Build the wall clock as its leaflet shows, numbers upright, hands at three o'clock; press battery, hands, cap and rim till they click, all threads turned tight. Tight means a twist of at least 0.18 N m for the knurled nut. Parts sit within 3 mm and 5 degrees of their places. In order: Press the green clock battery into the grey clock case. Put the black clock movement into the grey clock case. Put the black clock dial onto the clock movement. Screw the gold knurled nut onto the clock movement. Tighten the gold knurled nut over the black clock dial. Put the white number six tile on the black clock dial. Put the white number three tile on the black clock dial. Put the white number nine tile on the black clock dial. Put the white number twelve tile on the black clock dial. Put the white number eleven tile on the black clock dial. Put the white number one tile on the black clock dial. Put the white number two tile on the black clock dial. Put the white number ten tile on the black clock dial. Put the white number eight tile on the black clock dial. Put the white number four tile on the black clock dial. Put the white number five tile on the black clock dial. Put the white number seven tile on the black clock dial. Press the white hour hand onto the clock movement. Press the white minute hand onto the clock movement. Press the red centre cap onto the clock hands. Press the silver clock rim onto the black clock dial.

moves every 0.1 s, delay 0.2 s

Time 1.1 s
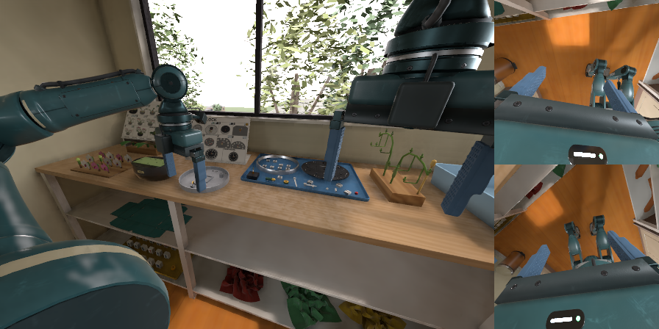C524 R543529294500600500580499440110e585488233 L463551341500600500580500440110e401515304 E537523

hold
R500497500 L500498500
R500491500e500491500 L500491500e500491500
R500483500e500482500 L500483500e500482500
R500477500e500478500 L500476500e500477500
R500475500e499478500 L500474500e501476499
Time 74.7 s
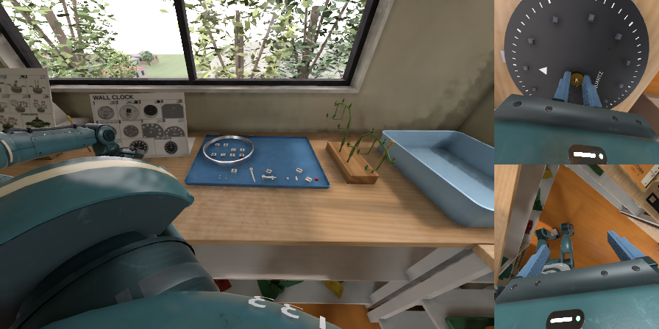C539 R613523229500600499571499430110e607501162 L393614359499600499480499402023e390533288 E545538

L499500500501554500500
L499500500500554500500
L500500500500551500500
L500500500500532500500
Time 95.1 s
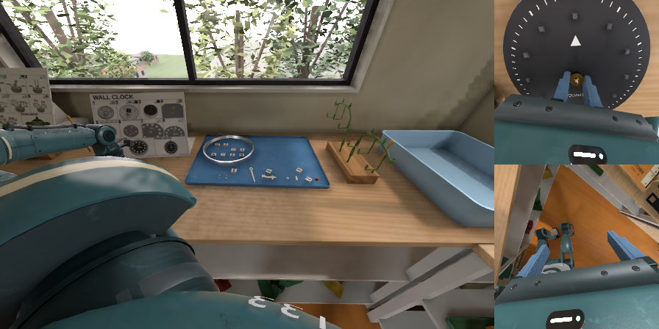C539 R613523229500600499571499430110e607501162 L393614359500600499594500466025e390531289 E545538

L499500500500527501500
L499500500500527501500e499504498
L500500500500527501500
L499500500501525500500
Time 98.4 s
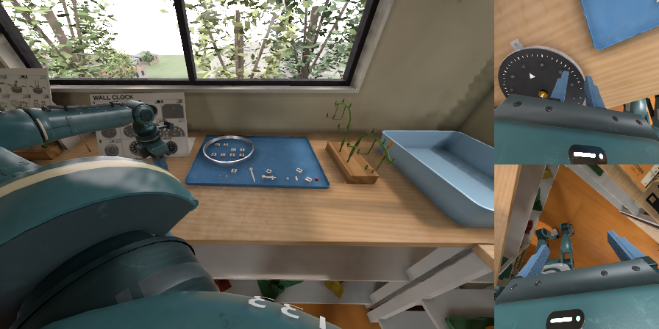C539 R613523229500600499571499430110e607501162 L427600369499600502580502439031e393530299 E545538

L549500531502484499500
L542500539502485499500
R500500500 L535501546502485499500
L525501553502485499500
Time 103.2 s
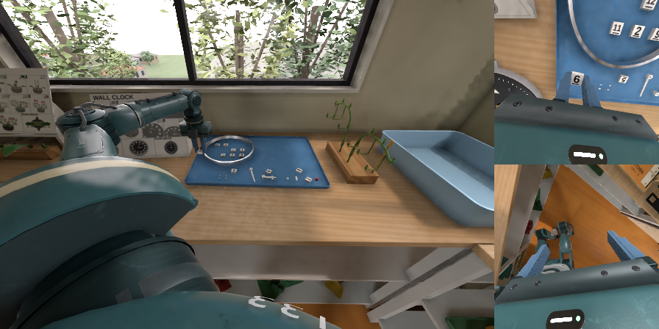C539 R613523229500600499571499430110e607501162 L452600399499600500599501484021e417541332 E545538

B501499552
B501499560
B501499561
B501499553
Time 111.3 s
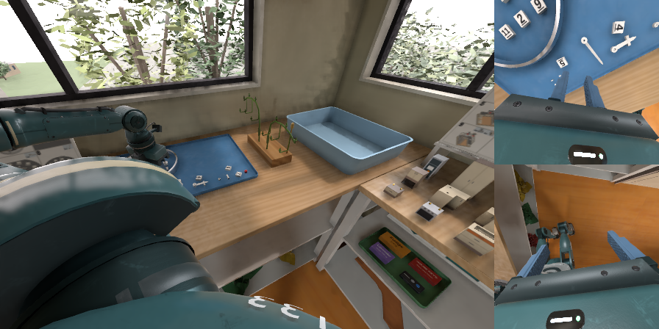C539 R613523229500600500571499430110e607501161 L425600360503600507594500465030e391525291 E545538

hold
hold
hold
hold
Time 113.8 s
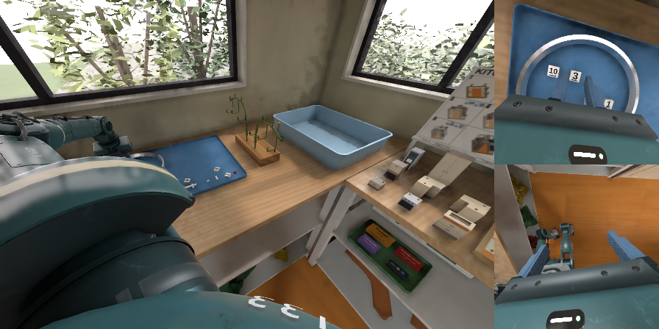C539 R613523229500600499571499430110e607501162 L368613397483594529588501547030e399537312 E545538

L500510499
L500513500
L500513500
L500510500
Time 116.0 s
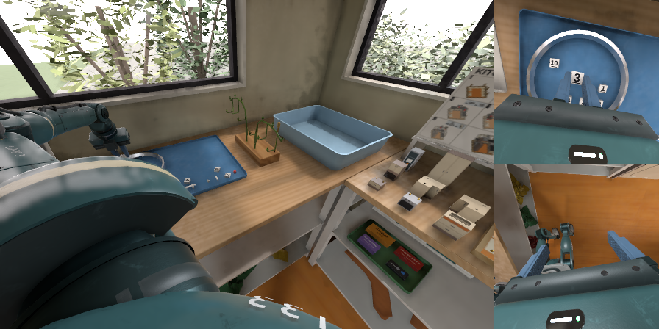C539 R613523229500600499571499430110e607501162 L373602393487597523593504538021e397533308 E545538

L546502475488515495500e498499495
L538503478489514495500e500499500
L527504484491510496500e501500502
L517504490494507497500e501501503
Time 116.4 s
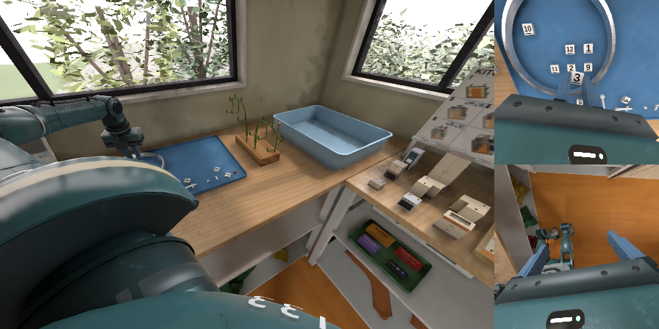C539 R613523229500600499571499430110e607501162 L394599382495600508599504516021e395530303 E545538

L509503495e500502501
Le500501500
hold
hold
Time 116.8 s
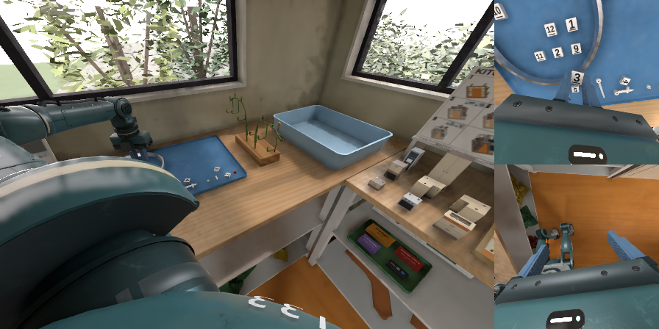C539 R613523229500600499571499430110e607501162 L402600377499600499600501505021e395530303 E545538

B500500501
B500499507
B501498518
B502496532
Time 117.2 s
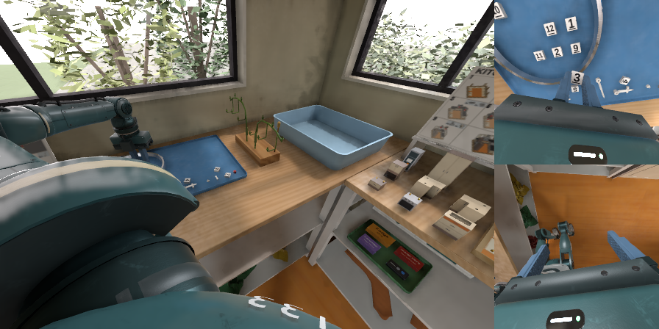C539 R613523229500600499571499430110e607501162 L402600377499600499600501505021e395530303 E545538

B503495544
B503494554
B504493563
B504492569
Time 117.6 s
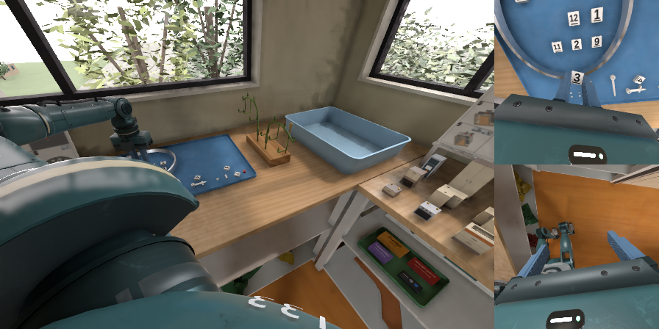C539 R613523229500600499571499430110e607501162 L402600377499600499600501505021e395530303 E545538

B504492574
B504492575
B505492575
B505492573
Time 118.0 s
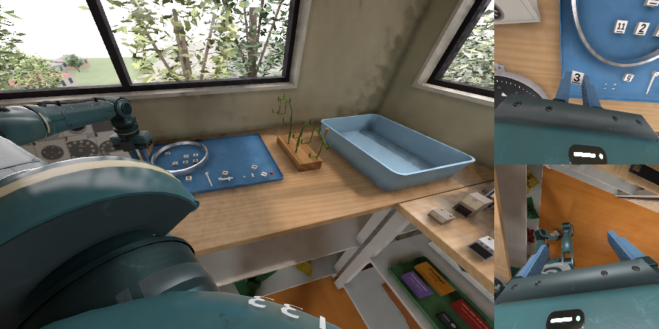C539 R613523229500600499571499430110e607501162 L402600377499600499600501505021e395530303 E545538

B504492569
B503493560
B503494551
B503495540
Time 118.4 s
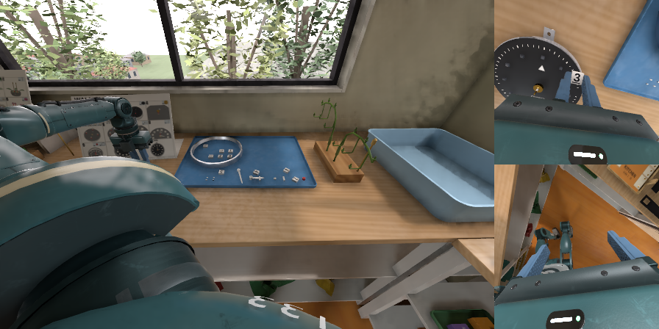C539 R613523229500600499571499430110e607501162 L402600377499600499600501505021e395530303 E545538

B502497528
B501499514
hold
hold
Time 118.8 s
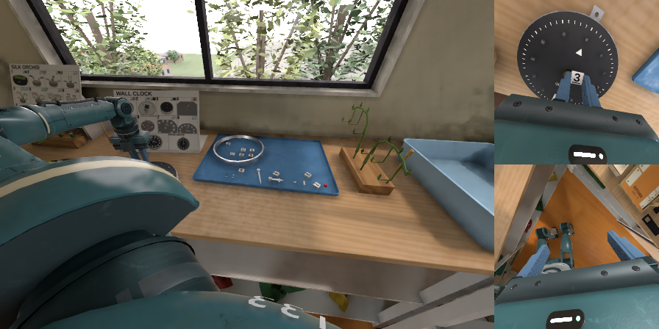C539 R613523229500600499571499430110e607501162 L402600377499600499600501505021e395530303 E545538

L500500500
hold
hold
L508498496504503499500
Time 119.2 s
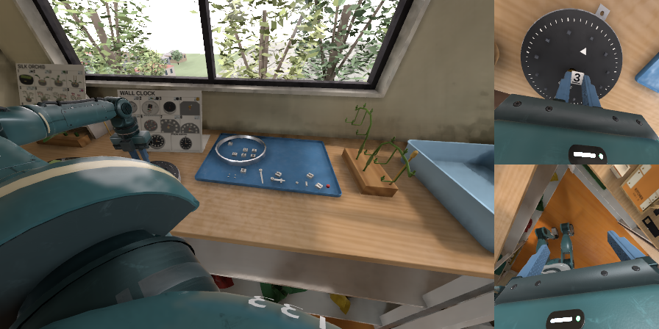C539 R613523229500600499571499430110e607501162 L402600377499600499600501505021e395530303 E545538

L516497492508506499500
L524497487511508499500
L532499484513510498500
L536504483515511498500
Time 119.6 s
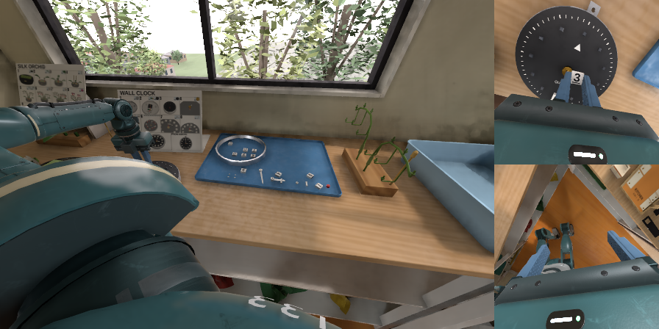C539 R613523229500600499571499430110e607501162 L407599375500600507600500499021e393529299 E545538

L533509483514511499500
L523517489511509499500
L512524495509506499500e498507493
L504522499505503499500e498509497
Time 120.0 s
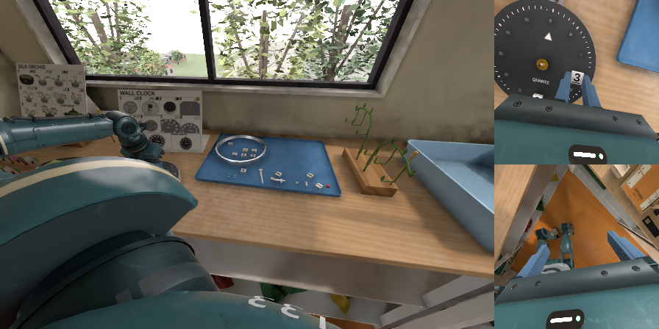C539 R613523229500600499571499430110e607501162 L421602368504596527599500483021e390527287 E545538

L501516499e500504502
L500508500
hold
hold
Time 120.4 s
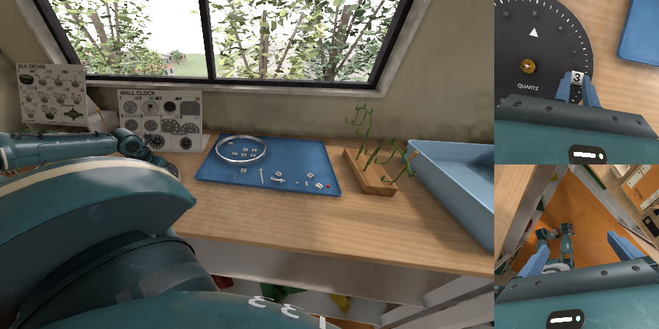C539 R613523229500600499571499430110e607501162 L423610367507594533598500479021e389529285 E545538

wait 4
L500501500
hold
L500503501
L500505501
L500506500
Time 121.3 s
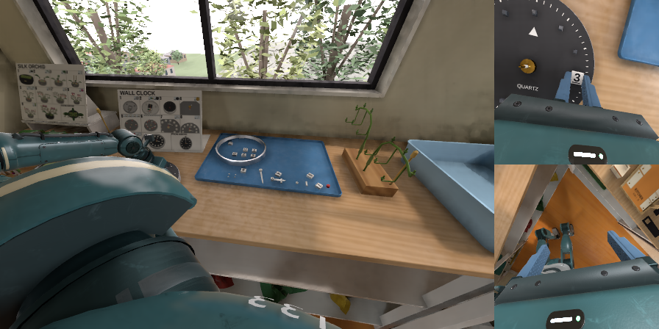C539 R613523229500600499571499430110e607501162 L423611367507594533598501479021e389529286 E545538

L500505500
L500505500
L500506500
L500505500
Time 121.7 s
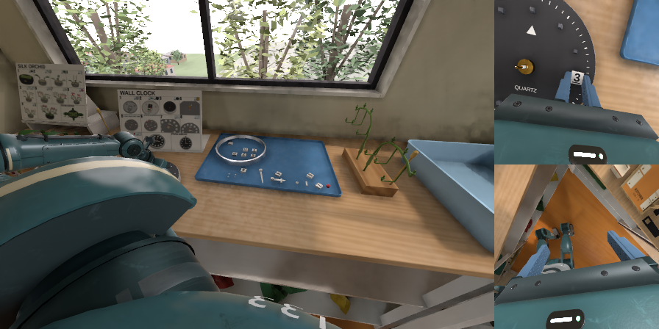C539 R613523229500600499571499430110e607501162 L423613367507594533598501479021e390530287 E545538

L500500500
hold
hold
hold
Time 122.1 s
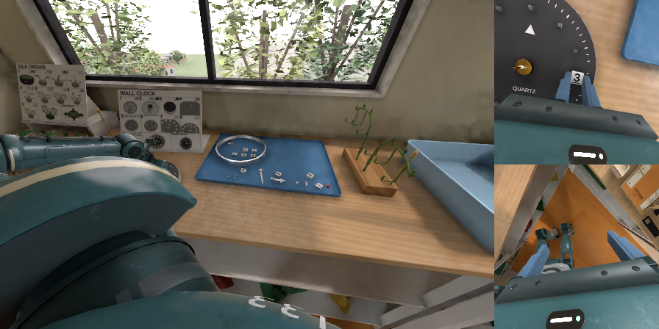C538 R613523229500600499571499430110e607501162 L423614367507594533598501479021e390530287 E545538

hold
hold
L500500500500500500510
L500500500500500500509
hold
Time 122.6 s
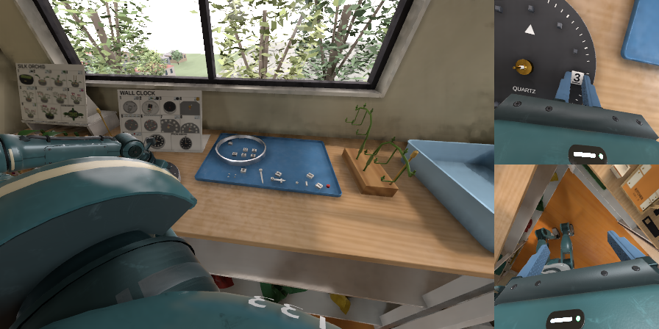C539 R613523229500600499571499430110e607501162 L423614367507594533598501479022e390530287 E545538

hold
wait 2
L500491500
L500480500
L500474499
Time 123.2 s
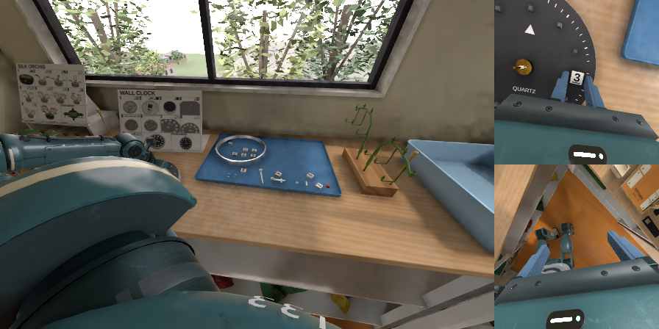C539 R613523229500600499571499430110e607501162 L423613367507594533598501479030e390530287 E545538

L501473499
L500477500
L500484501
L500493500
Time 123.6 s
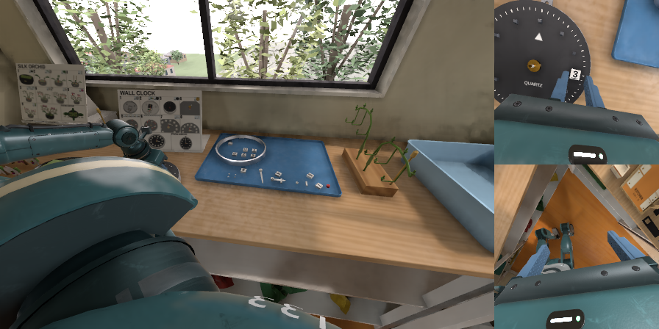C539 R613523229500600499571499430110e607501162 L423602367507594533598500479030e389527284 E545538

hold
L500500500
hold
B500500499
B500500491
B500500476
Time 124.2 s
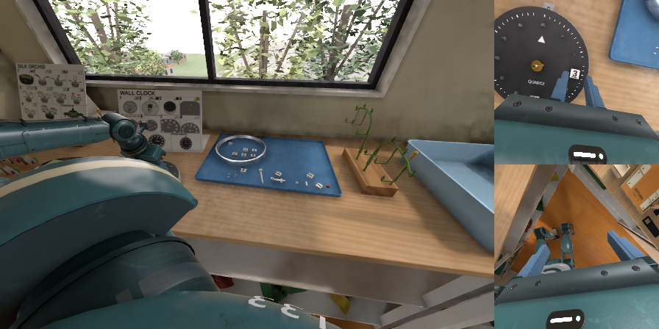C539 R613523229500600499571499430110e607501162 L423599367507594533598500479030e389526283 E545538

B500500459
B500500445
B500500438
B500499433
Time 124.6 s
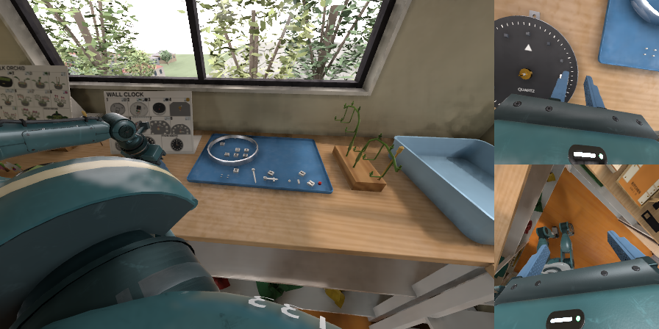C539 R613523229500600499571499430110e607501162 L423600367507594533598500479030e389526283 E545538

B500499434
B500500440
B500500452
B500500465
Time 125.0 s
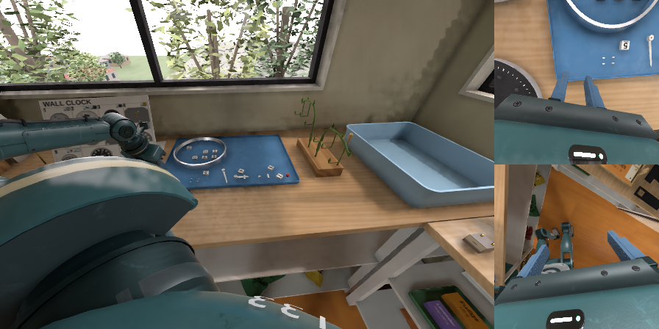C539 R613523229500600499571499430110e607501162 L423599367507594533598500479030e389526283 E545538

B500500481
hold
hold
hold
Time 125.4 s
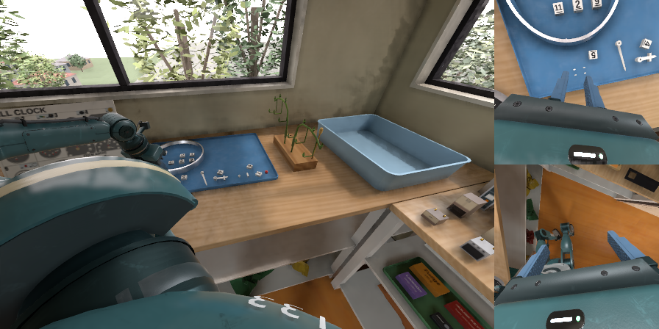C539 R613523229500600500571500430110e607501162 L423599367507594533598500479030e389526283 E545538

hold
L500500501499498499500
L502500508496486496500
L505501516493472492500
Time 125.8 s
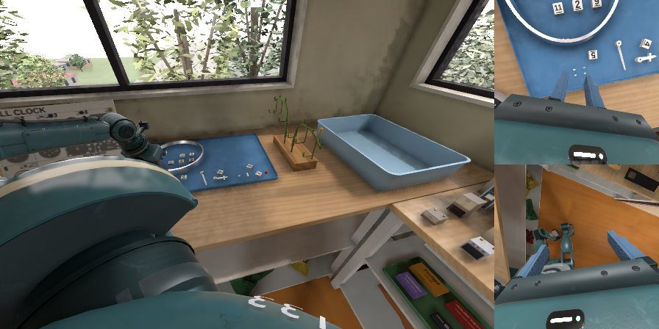C539 R613523229500600499571499430110e607501162 L423599367507594533598500479030e389526283 E545538

L508501525491462490500
L510501533490456490500e512510544
L512501539490453491500e517515550
L513501544490450491500
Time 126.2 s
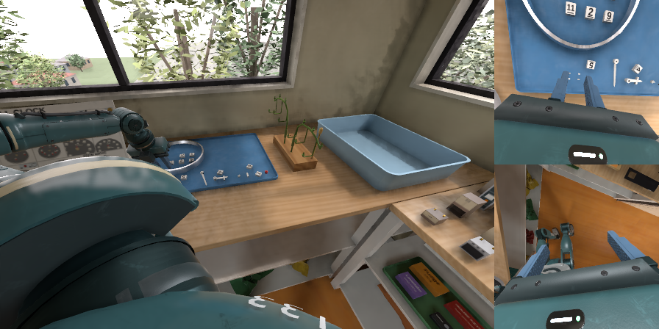C539 R613523229500600499571499430110e607501162 L425600374505596526598490516030e391527293 E545538

L514500545490449493500
L513502545490449495500
L513506544491451497500
L511511539492455498500
